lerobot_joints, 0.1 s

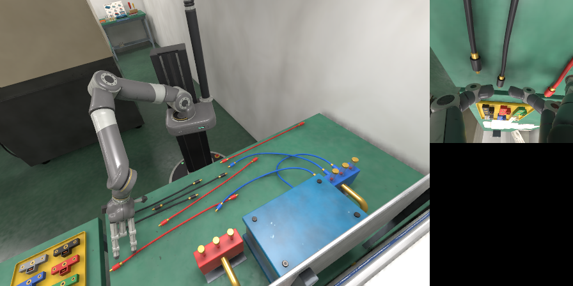R joints 60 51 54 99 -99 67 -9, 632 -326 36, 16 -42 -89, 93 37 0, 26, tips 0 -26 158, 30 124 157, 0 23 160, -30 122 159. Torso joints 681. Base. Camera 1047 119 811, -72 3 -70, 16 98 -12
{"j1.pos": 60.0, "j2.pos": 50.7, "j3.pos": 54.1, "j4.pos": 98.7, "j5.pos": -98.8, "j6.pos": 67.2, "j7.pos": -9.4, "grip.pos": 17, "thumb_x.pos": 0.0, "thumb_y.pos": -26.0, "thumb_z.pos": 158.1, "index_x.pos": 30.3, "index_y.pos": 124.3, "index_z.pos": 156.9, "middle_x.pos": 0.0, "middle_y.pos": 23.5, "middle_z.pos": 160.0, "ring_x.pos": -30.3, "ring_y.pos": 122.2, "ring_z.pos": 159.3, "t1.pos": 681.3, "forward.pos": 0.0, "left.pos": 0.0, "turn_left.pos": 0.0}

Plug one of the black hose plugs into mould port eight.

{"j1.pos": 59.9, "j2.pos": 52.1, "j3.pos": 52.9, "j4.pos": 99.5, "j5.pos": -100.5, "j6.pos": 64.6, "j7.pos": -8.4, "grip.pos": 17, "thumb_x.pos": 0.0, "thumb_y.pos": -26.0, "thumb_z.pos": 158.2, "index_x.pos": 30.3, "index_y.pos": 124.3, "index_z.pos": 156.8, "middle_x.pos": 0.0, "middle_y.pos": 24.0, "middle_z.pos": 159.9, "ring_x.pos": -30.3, "ring_y.pos": 125.5, "ring_z.pos": 156.0, "t1.pos": 681.4, "forward.pos": 0.0, "left.pos": 0.0, "turn_left.pos": 0.0}
